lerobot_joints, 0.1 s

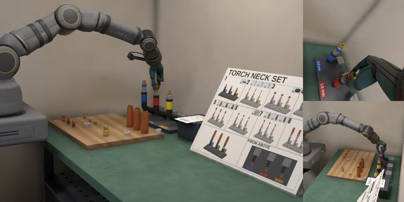R joints -13 55 -19 57 49 43 -54, 679 99 161, 1 2 -100, 85 52 2, 11, tips 14 23 105, 12 55 106, 6 37 59. Torso joints 570. Base. Camera -169 -1265 396, 51 84 -18, 86 -52 1
{"j1.pos": -12.7, "j2.pos": 54.6, "j3.pos": -18.9, "j4.pos": 56.5, "j5.pos": 48.6, "j6.pos": 43.4, "j7.pos": -53.6, "grip.pos": 14, "thumb_x.pos": 13.8, "thumb_y.pos": 22.8, "thumb_z.pos": 104.6, "index_x.pos": 12.4, "index_y.pos": 55.4, "index_z.pos": 105.7, "middle_x.pos": 5.8, "middle_y.pos": 37.3, "middle_z.pos": 59.2, "t1.pos": 570.2, "forward.pos": 0.0, "left.pos": 0.0, "turn_left.pos": 0.0}

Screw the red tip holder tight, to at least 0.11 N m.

{"j1.pos": -12.7, "j2.pos": 54.6, "j3.pos": -19.0, "j4.pos": 56.5, "j5.pos": 48.6, "j6.pos": 43.4, "j7.pos": -53.6, "grip.pos": 14, "thumb_x.pos": 4.1, "thumb_y.pos": 23.9, "thumb_z.pos": 104.6, "index_x.pos": 21.6, "index_y.pos": 54.9, "index_z.pos": 105.7, "middle_x.pos": 5.8, "middle_y.pos": 37.2, "middle_z.pos": 59.3, "t1.pos": 570.2, "forward.pos": -0.2, "left.pos": -0.1, "turn_left.pos": 0.0}
